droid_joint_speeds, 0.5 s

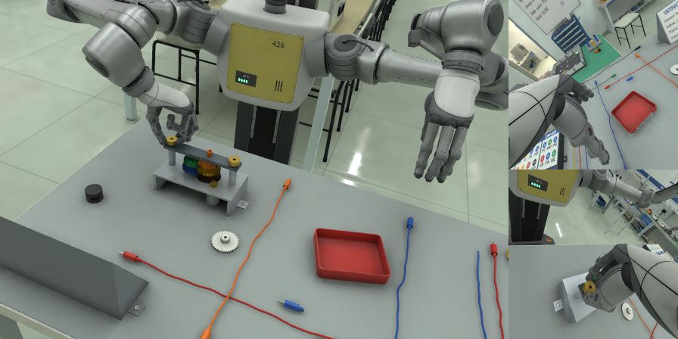R joints 99 53 -74 91 141 -81 -66, 582 -84 124, 0 0 -100, -57 82 0, 19, tips 16 32 134, 27 68 135, 6 66 135, -12 46 60. L joints 66 85 -28 112 84 -92 43, 601 413 245, 0 0 -100, -100 0 0, 104, tips 9 10 133, 25 -112 135, 6 -113 135, -11 -113 131. Torso joints 494. Camera 1286 244 648, -78 -15 -61, -27 96 11

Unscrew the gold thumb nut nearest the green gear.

[0.49, 0.40, -0.75, 0.86, -0.87, 1.30, 2.18, 0.74, -0.001, -0.009, 0.000, -0.002, 0.008, 0.000, 0.000, 0.008, 0.000, 0.000, -0.002, 0.010, -0.01, 0.00, 0.00, 0.00, 0.00, 0.01, 0.00, 0.00, 0.000, 0.000, 0.000, 0.000, 0.000, 0.000, 0.000, 0.000, 0.000, 0.000, 0.000, 0.000, 0.002]
